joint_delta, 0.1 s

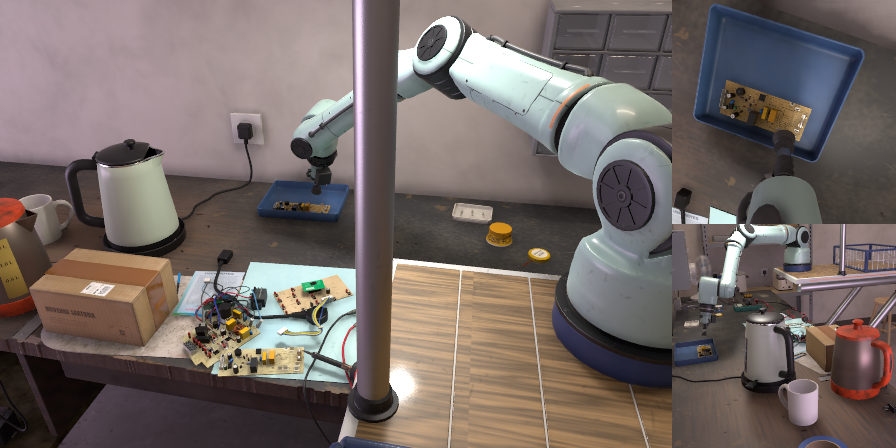R joints -31 81 36 59 -59 38 -134, 845 477 812, 22 20 -96, 55 -83 -5, 40. Camera -283 146 1408, 84 21 -51, 23 -97 -3

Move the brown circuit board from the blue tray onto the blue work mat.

R483561551383521589424460
